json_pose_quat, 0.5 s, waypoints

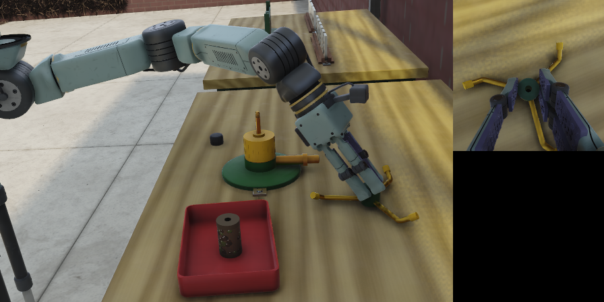R 763 -565 44, 42 -44 -80, -73 -69 0, 28. Base. Camera 339 -1166 431, 28 87 -41, 94 -34 -8
{"arm": {"position": [0.763, -0.565, 0.044], "rotation": [0.124, 0.871, -0.375, 0.294], "gripper": 0.028}, "base": [0.000, 0.000, 0.000]}

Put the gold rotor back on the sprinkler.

{"arm": {"position": [0.752, -0.547, 0.162], "rotation": [0.123, 0.873, -0.364, 0.299], "gripper": 0.018}}
